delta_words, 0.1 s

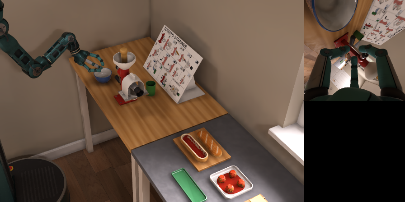R -296 1338 1951, 87 46 -17, 47 -88 0, 27, tips 0 -22 152, 19 11 152, -19 11 153. Base. Camera 2335, 0 63 78, 100 0 0

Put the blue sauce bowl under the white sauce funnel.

R left 30 down 35 away 3 tipnear 8 ccw 13 open 1t500500500i501500500m500500499 B500500500
